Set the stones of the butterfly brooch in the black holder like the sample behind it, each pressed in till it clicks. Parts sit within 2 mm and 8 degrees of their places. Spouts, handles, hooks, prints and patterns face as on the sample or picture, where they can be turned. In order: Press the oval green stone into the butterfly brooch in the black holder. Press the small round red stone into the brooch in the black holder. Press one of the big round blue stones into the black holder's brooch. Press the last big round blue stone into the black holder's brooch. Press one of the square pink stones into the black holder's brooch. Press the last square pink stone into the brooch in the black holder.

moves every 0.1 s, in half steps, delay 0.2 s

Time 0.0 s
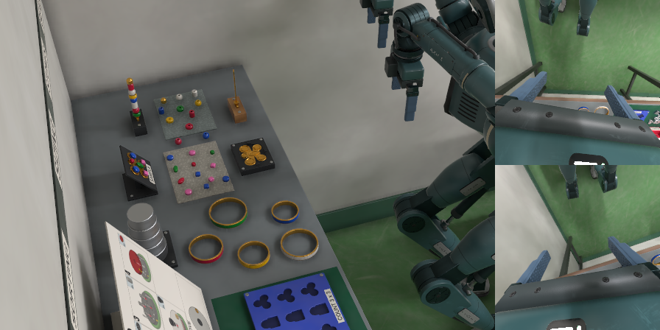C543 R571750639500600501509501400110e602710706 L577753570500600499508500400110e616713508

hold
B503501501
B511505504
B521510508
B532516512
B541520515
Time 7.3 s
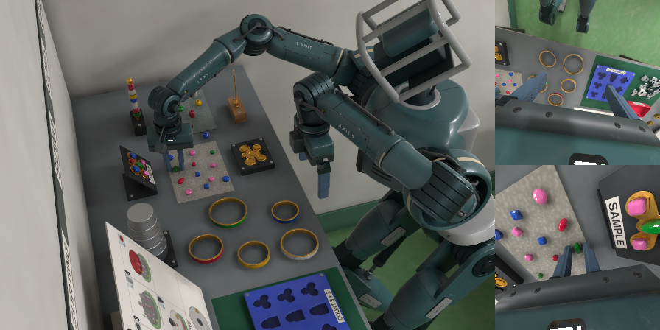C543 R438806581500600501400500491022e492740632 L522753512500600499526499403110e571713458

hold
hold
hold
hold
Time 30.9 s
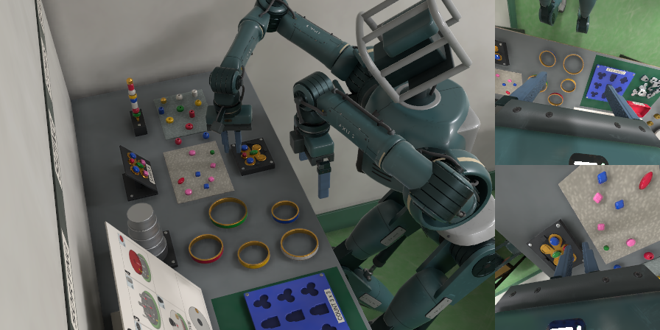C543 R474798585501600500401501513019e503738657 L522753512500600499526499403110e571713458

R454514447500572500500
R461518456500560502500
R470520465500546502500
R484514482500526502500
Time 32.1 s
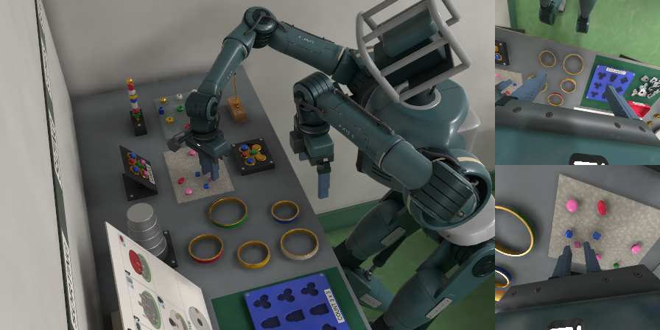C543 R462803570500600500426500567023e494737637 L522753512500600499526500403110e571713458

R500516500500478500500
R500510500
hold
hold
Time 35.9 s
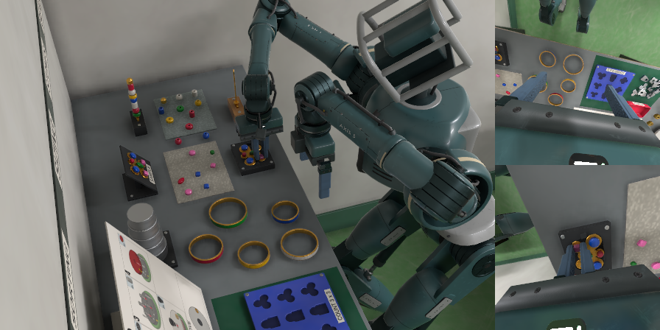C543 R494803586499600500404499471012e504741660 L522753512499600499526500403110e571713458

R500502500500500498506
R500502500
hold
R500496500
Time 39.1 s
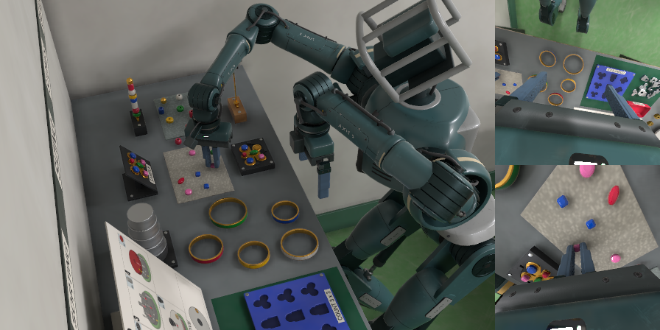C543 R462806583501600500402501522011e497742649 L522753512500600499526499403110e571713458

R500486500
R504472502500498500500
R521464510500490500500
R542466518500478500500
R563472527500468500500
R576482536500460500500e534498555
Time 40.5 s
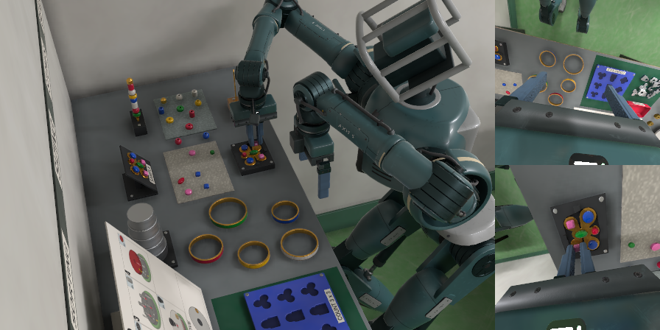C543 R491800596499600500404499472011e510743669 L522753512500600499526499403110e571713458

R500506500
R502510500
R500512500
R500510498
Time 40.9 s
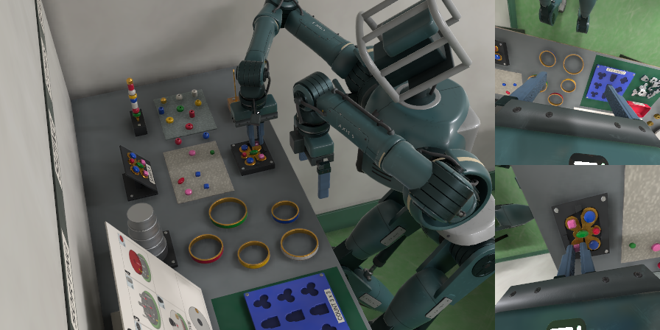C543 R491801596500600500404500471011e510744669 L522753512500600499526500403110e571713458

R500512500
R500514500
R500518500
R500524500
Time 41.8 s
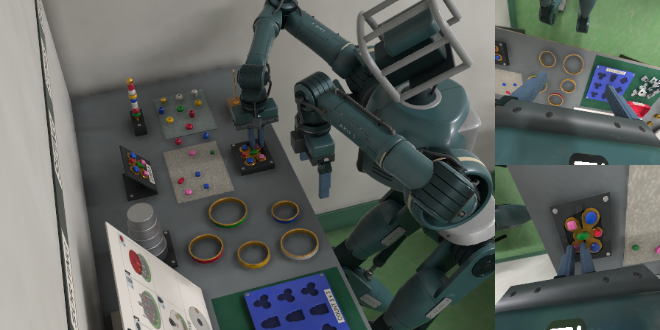C543 R491803596499600500404499472011e509744669 L522753512499600499526500403110e571713458

R500502500500500498506
hold
R500498500
R500496500
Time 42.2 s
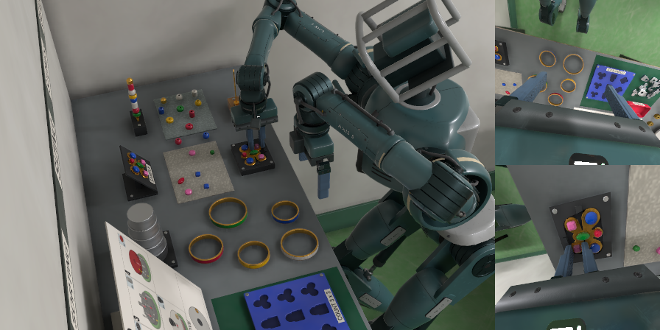C543 R491803596500600500404500471018e509745669 L522753512500600499526500403110e571713458

R500484500
R500468500500500502540
R504448500500498502540e510476499
R512430503500500500540e516470500
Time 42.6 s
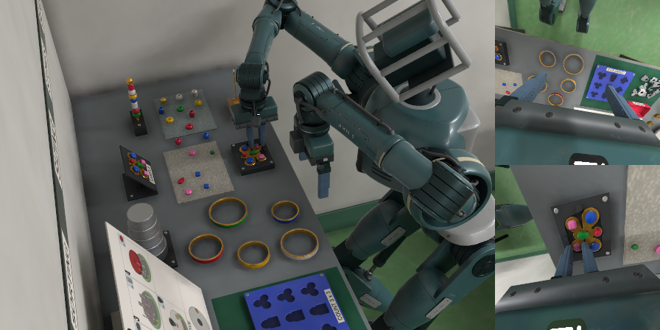C543 R491801596500600500404500472018e509744669 L522753512500600499526499403110e571713458

R521414506500500498540
R527410507500500498540
R531422509500500500540
R531440509500500500540
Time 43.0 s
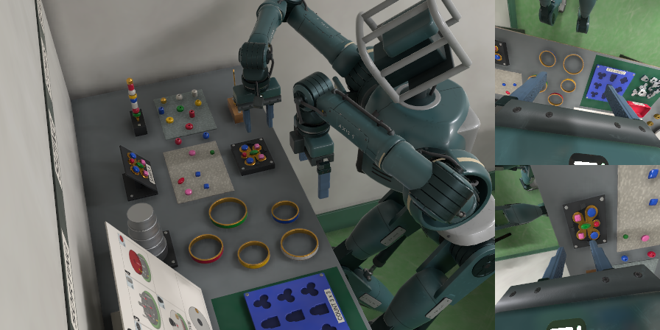C543 R495783597500600500404500471055e513738670 L522753512500600499526499403110e571713458

R521466506500500500540
R506488501500500500536
hold
hold
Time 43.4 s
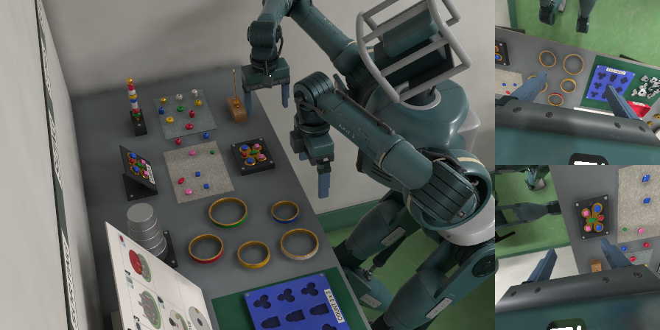C543 R499774598500600500404500471088e515735670 L522753512500600499526499403110e571713458

hold
hold
hold
hold
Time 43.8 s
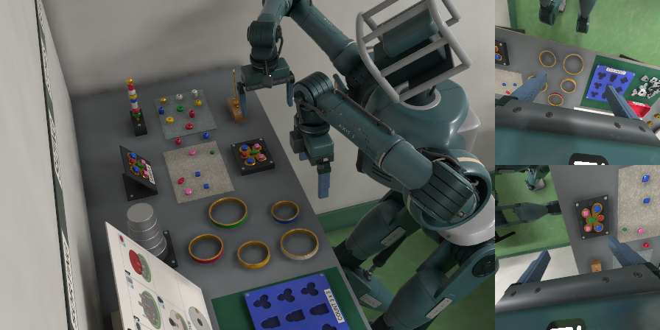C543 R499774598500600500404500471110e515735670 L522753512500600499526499403110e571713458

hold
hold
hold
hold
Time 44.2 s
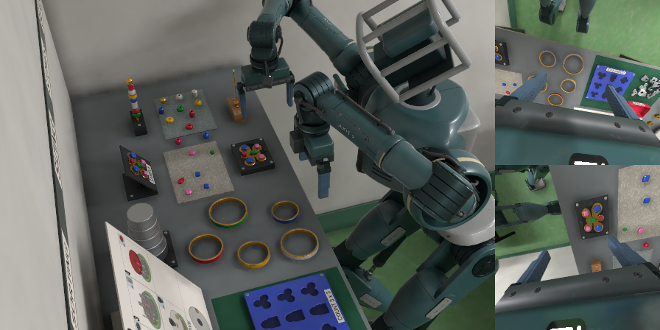C543 R499775598500600500404500471110e515735670 L522753512500600499526499403110e571713458

hold
hold
hold
hold
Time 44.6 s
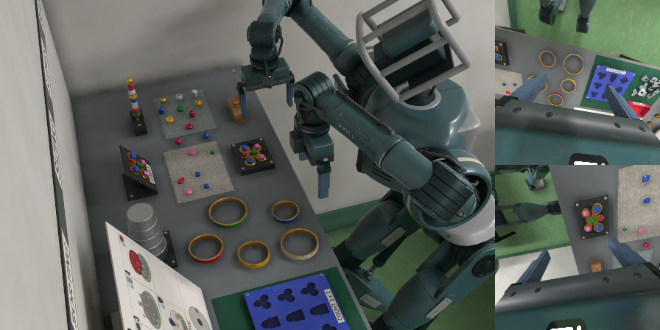C543 R499775598500600500404500471110e515735670 L522753512500600499526499403110e571713458

done
